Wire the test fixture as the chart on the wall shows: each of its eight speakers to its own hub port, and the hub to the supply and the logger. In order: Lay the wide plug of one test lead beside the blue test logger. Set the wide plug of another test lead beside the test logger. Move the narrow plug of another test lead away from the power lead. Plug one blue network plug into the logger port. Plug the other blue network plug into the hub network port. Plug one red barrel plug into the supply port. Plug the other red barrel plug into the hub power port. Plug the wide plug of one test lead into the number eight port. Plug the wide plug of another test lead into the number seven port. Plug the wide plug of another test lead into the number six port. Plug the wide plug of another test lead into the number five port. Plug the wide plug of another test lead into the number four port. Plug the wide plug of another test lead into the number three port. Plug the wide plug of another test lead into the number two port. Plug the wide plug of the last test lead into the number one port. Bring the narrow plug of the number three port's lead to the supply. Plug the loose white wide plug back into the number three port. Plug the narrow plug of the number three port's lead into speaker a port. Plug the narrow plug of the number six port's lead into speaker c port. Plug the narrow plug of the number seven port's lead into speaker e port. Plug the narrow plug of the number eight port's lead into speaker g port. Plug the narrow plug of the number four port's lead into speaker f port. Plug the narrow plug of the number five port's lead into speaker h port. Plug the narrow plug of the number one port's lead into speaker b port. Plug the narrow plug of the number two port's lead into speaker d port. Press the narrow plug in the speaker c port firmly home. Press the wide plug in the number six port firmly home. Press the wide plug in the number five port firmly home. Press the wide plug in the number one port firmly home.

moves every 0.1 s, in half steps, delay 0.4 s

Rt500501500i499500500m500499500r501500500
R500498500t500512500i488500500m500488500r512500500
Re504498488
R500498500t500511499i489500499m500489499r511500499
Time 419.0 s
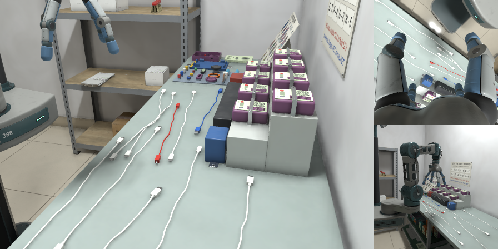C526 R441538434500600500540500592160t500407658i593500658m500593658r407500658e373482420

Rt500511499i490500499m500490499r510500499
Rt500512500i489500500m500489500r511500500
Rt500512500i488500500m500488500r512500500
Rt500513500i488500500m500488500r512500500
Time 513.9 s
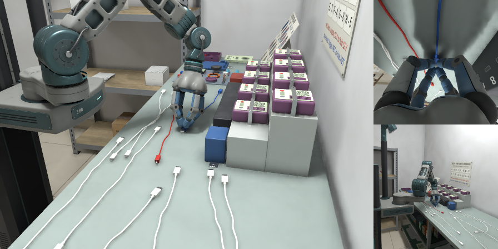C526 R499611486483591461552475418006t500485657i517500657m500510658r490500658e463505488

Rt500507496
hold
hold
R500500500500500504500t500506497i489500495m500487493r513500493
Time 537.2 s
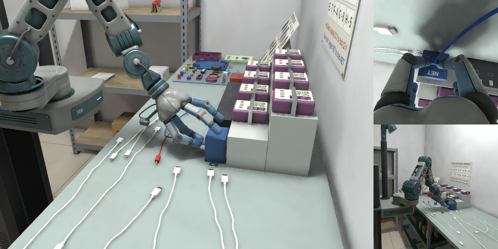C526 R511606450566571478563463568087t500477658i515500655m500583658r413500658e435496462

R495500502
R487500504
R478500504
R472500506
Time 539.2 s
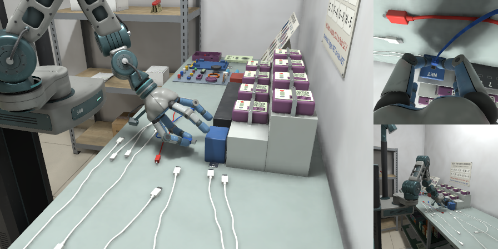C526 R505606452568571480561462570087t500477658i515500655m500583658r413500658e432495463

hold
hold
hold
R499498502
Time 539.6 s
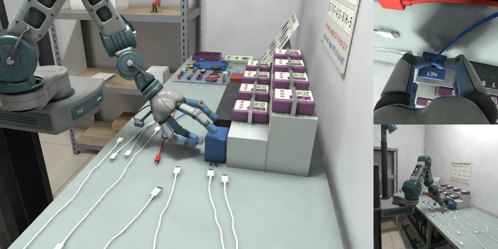C526 R508606451568571481559463571087t500477658i515500655m500583658r413500658e434495462

R499496502
R500494500
R500496500
R500498500
hold
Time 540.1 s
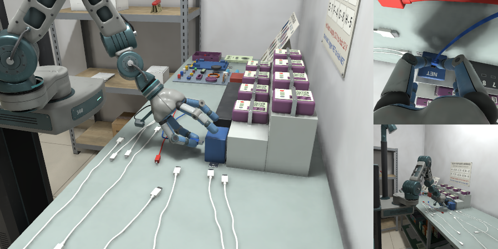C526 R508606451568571481559462571087t500477658i515500655m500583658r413500658e434495462

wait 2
R503500499
R505500498
R507500499
R508500497
R508500497
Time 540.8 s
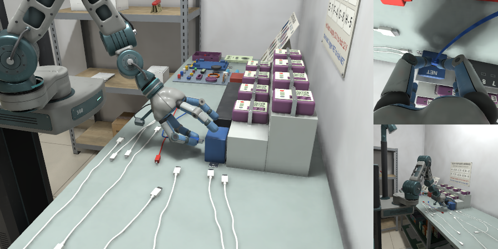C526 R508605451568571481559463571087t500477658i515500655m500583658r413500658e434495461

R508500497
hold
hold
hold
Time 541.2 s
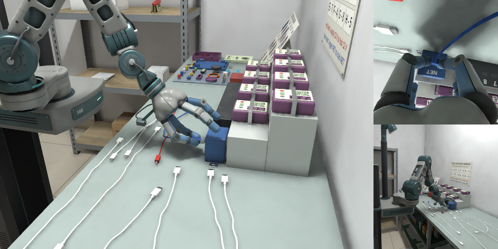C526 R510605451568571481559463571087t500477658i515500655m500583658r413500658e435495461

R502500501
R504500500e498504499
R508502497e499508497
R511502497
R513502497
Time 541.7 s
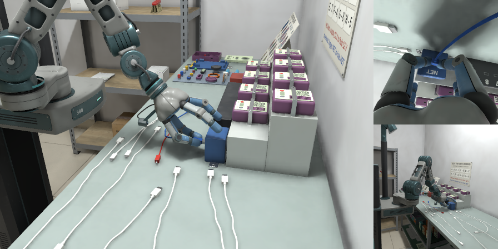C526 R510605451568571481559463571087t500477658i515500655m500583658r413500658e435495461

R517500497
R517500497
R514500498
hold
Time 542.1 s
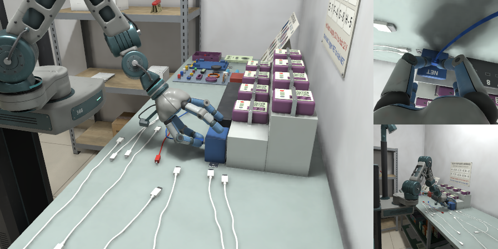C526 R512605450568571481559463571087t500477658i515500655m500583658r413500658e435496460

hold
R510500498
R507500499
hold
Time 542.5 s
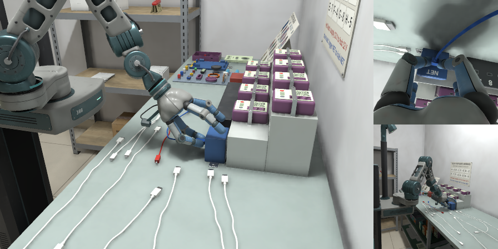C526 R513606450567571481560463571087t500477658i515500655m500583658r413500658e436496460

R504500500
hold
R502500501
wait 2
Rt500497499i504500499
Rt500488498i507500499
Rt500490497i507500499
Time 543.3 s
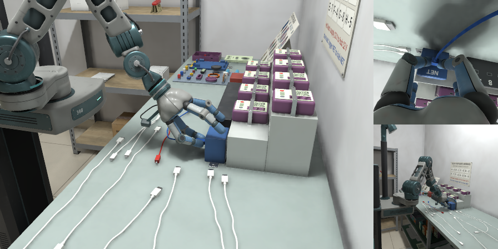C526 R512606450568571481559463571087t500477658i515500655m500583658r413500658e435496460

Rt500488498i507500499
Rt500498501i509500501
Rt500503502i509500502
Rt500506502i506500503
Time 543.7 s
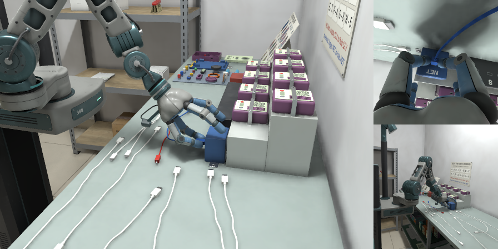C526 R513606450568571481559463571096t500468656i521500654m500583658r413500658e436496460

hold
hold
Ri499500501
hold
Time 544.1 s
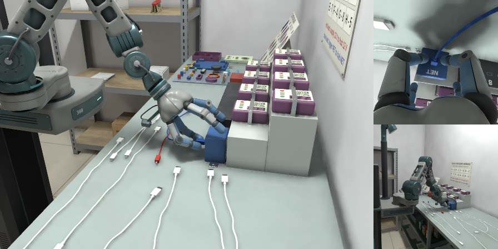C526 R513606450568571481559463571096t500467657i530500656m500583658r413500658e436496460

hold
R497500501
R495500502
R490500502503504499500
R487500500507506499500
R482502500510508498500
R479502501513510496500
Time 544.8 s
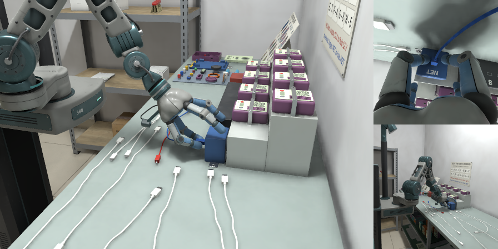C526 R512606450568571481559463571095t500469657i530500658m500583658r413500658e435496461

R481502502513512496500
R482502500513512497500
R487502500511508497500
R493500501508504497500
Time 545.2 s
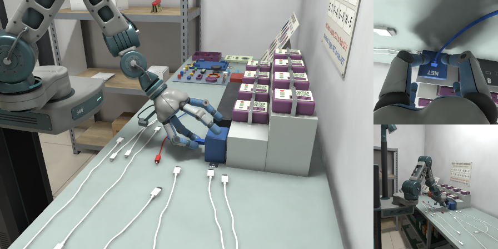C526 R509606450568571481562458566095t500469657i530500658m500583658r413500658e433496460

R496500500
hold
hold
hold
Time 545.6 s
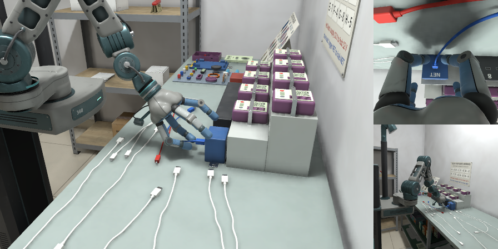C526 R506606451569571483565451558095t500469657i530500658m500583658r413500658e431495460

Rt500511502i493500501
hold
Rt500514500i493500501
Rt500509498i493500500
Ri491500499
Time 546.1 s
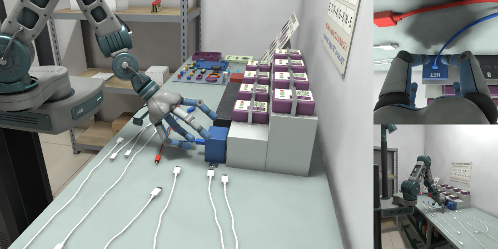C526 R506606451569571483565450557095t500469657i530500658m500583658r413500658e431495460

Ri492500499
Rt500502500
Rt500502500
Rt500503500i495500499
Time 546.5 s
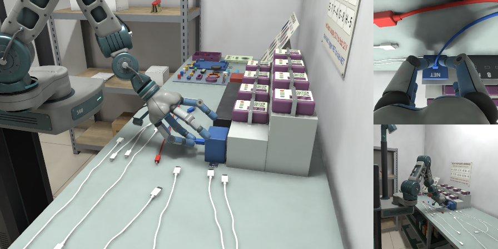C526 R506606451569571483565450557079t500485658i521500659m500583658r413500658e431495460

Rt500503499i493500497
Rt500503498i491500496
Ri490500495
Rt500502498i489500494
R503500499t500502498i488500494
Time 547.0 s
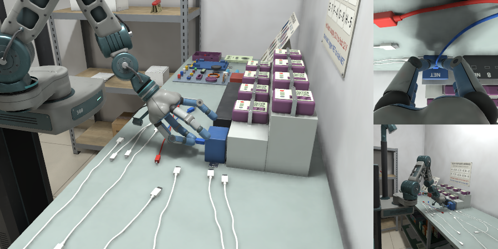C526 R505606451568571483566450557077t500486658i516500659m500583658r413500658e431495460

R505500498t500501498i488500493
R511500497
R515500497
R518498496
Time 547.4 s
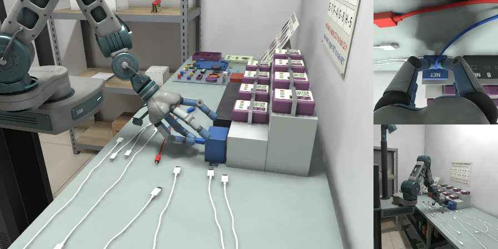C526 R505606451568571483565450557077t500486657i514500658m500583658r413500658e431495460

R521498495t500502502i501500502
R522498496t500504503i502500503
R522498496t500506502i500500502
Rt500508499i497500500
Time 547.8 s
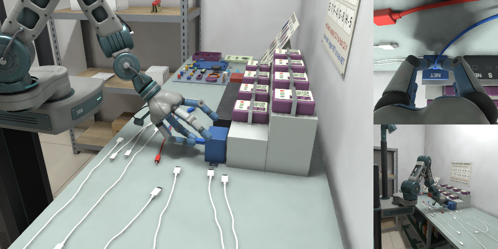C526 R507606450568572483566451557079t500485656i513500656m500583658r413500658e432496459

R516498499t500509496i494500498
Rt500508493i492500496
hold
hold
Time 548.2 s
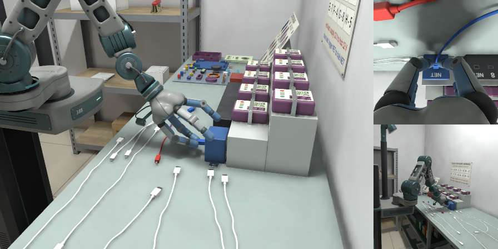C526 R508606449567572483566451557079t500485661i517500660m500583658r413500658e433496459

R512498499t500502498i497500498
R509498500t500503498i495500497
R504498500t500505498i494500496
R499498502t500507497i492500495
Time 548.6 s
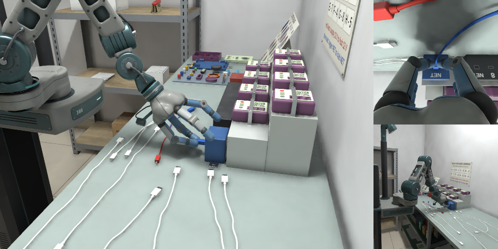C526 R508606450567572483566451557079t500485658i515500658m500583658r413500658e433496459

R496498503t500509497i490500495
Rt500510497i489500496
R498500504
Rt500500499i499500500
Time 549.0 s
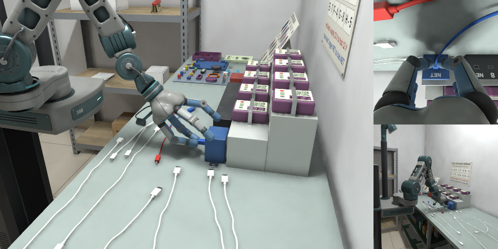C526 R508606450568571483566451557079t500485658i515500657m500583658r413500658e433496459

R499500502
Rt500500497i498500499
Rt500503497i497500499
Rt500504497i495500498
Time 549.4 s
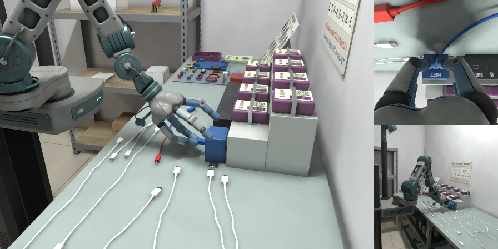C526 R507606450569571483566450557078t500486658i514500658m500583658r413500658e432496460

Rt500506499
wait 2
Rt500501500i499500499
Ri498500498
Rt500501500i497500498
Rt500489498i507500500
Rt500490498i507500500
Rt500490497i507500499
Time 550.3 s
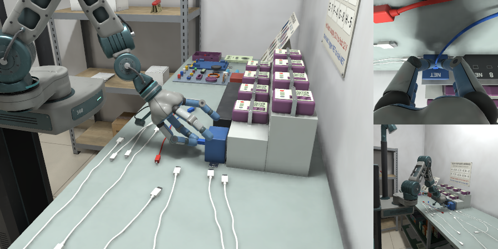C526 R507606450569571483565450557078t500485658i515500658m500583658r413500658e432496460

R498500499t500495501i506500500
Rt500499502i503500500
Rt500501502
Rt500502501
hold
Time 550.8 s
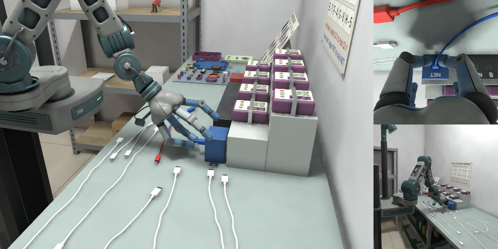C526 R507606450569571483565450557090t500474655i523500657m500583658r413500658e432496460

Rt500501500
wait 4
R502500501
hold
hold
hold
R498494499
R497488501
R497478501501500507500
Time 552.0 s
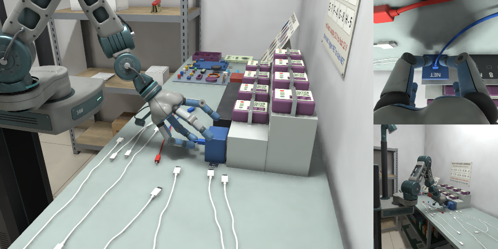C526 R507606450569571483565450557088t500475658i524500658m500583658r413500658e432496460

R497472501503500515500
R505466498508502529500
R511466497510502541500
R514466498512498547500
R514468498510498546500
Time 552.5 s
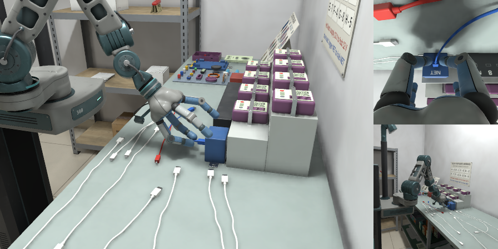C526 R507604450567572483566451557088t500476658i524500658m500583658r413500658e430494459

R513476497509500536500
R510486498506500523500
R505494498503500513500
hold
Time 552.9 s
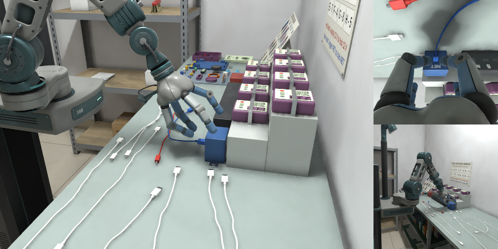C526 R508597450546588488577467554088t500476658i524500658m500583657r413500658e427489453

R500500500
hold
R499500502t500501500i499500500m500494500r506500500
R499498515500496500500m500488500r512500500
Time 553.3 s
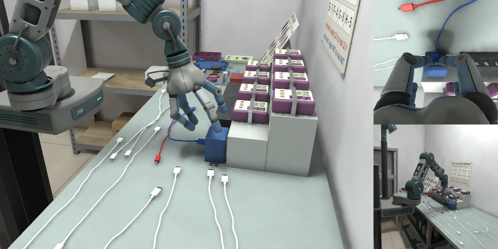C526 R509594450528596493583480553088t500476658i524500658m500583657r413500658e432489452

R498498535501492498500m500488500r512500500
R495498558501486498500m500488500r511500500
R495498576499478497500m500488500r511500500
R494498582499470497500m500488500r511500500
R495500580500466496500m500488500r511500500
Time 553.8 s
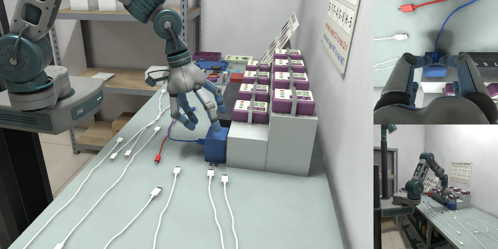C526 R509594452529596493582480554080t500476658i524500658m500575658r421500658e432489452

R494500578500464496500m500488500r511500500e494504517
R494500578500462496500m500488500r511500500
R494498578502460496500m500488500r512500500
R497500577503460495500m500488500r512500500
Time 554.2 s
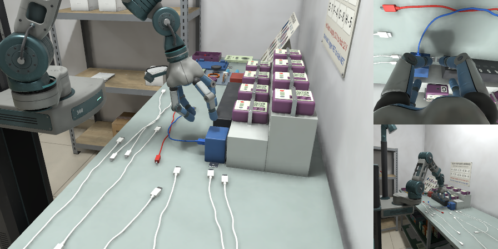C526 R508593468531595498570478568065t500477658i523500658m500561658r434500658e431488457

R497500577503462495500m500488500r512500500
R493500575502462496500m500487500r513500500
R494500578502462496500m500487500r513500500
R496502579505462496500m500487500r513500500
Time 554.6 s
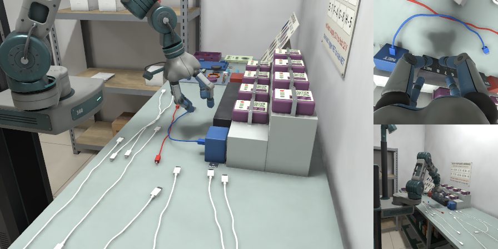C526 R507593483533594506551476583053t500477658i523500658m500548658r446500658e431488459

R497504577505462496500m500494500r513500500
R495510576505464496500m500494500r511500500
R494520578504466497500t500503499i496500498m500496498r503500498
R496530574504470497500t500499500i501500500m500497500r504500500
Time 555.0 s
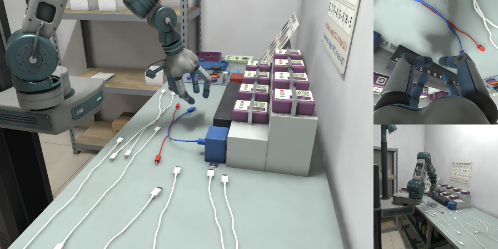C526 R506593499533593517525474593038t500477658i523500658m500533658r461500658e433488463

R498530557502478496500t500499500i501500500m500499500
R497524537501486498500r503500500
R497512519
R501504507502498501500
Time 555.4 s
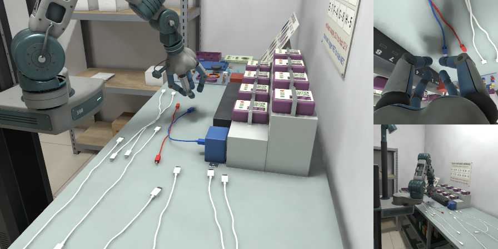C526 R504596518529591529495471596027t500478657i522500657m500524657r474500657e440491470

hold
R501498498
hold
hold
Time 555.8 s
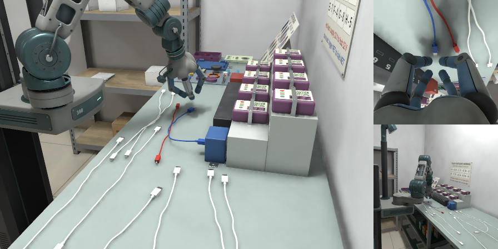C526 R504601526527591532486471595028t500476657i523500657m500524657r476500657e443493473

R501506498499498497500
R501514498497496496500
R503526499497494496500
R503532499497494496500e509520509
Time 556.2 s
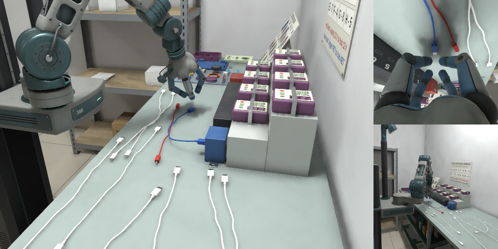C526 R504601526527591532486470594028t500476657i523500657m500524657r477500657e443493473

R503536499497496496500e507518508
R499532497497496496500
R502526501499498497500
R500516500
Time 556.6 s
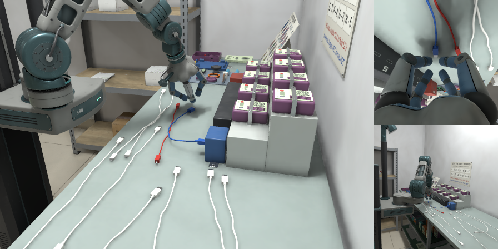C526 R505605525528591532482472594028t500476657i523500657m500524657r477500657e445496474

R498510499
R500506500
hold
hold
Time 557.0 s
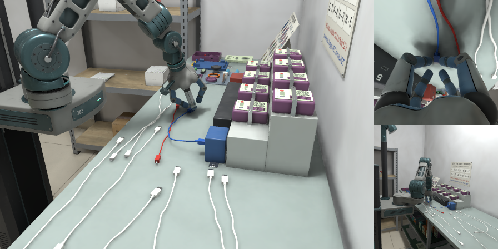C526 R505611525529590532480474594028t500476657i523500657m500524657r477500657e447498476

Rt500505500i496500500m500495500r504500500
hold
Rt500505500i496500500m500495500r504500500
Rt500505500i496500500m500495500r504500500
Rt500505500i496500500m500495500r504500500
